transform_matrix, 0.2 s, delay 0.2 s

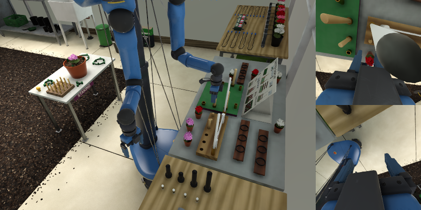R 266 -451 221, 0 0 -100, 0 -100 0, 94. L 395 162 179, 0 1 -100, 26 -96 -1, 38. Base. Camera 837 -858 1097, -51 55 -66, 78 62 -8
right matrix: 1.000 0.000 0.000 0.266 0.000 -1.000 -0.001 -0.451 0.000 0.001 -1.000 0.221; gripper: 0.094
left matrix: 0.965 0.264 0.004 0.395 0.264 -0.965 0.011 0.162 0.006 -0.010 -1.000 0.179; gripper: 0.038
base: 0.000 0.000 0.000

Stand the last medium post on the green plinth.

right matrix: 1.000 0.000 0.000 0.266 0.000 -1.000 0.000 -0.451 0.000 0.000 -1.000 0.221
left matrix: 0.964 0.264 0.003 0.426 0.264 -0.964 0.005 0.074 0.005 -0.004 -1.000 0.158
